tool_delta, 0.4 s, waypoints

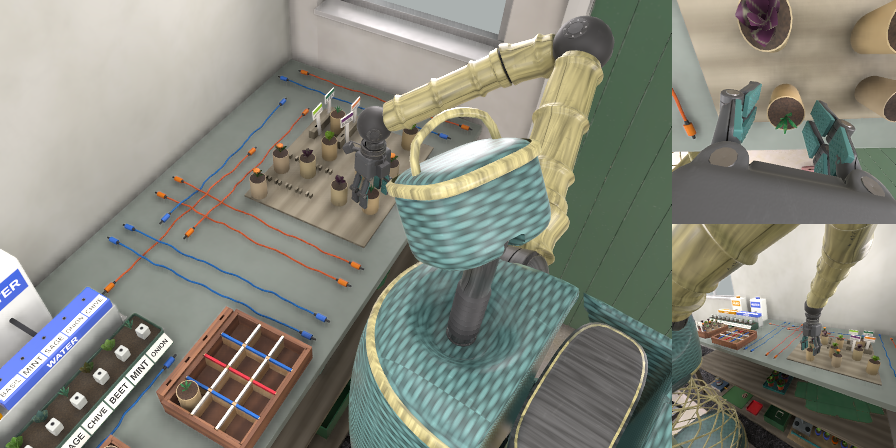R 99 1185 1171, 0 100 0, 75 0 66, 66. Base. Camera 2060, 0 75 67, 100 -1 0

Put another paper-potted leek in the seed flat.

R500501500500500500478 B500500500
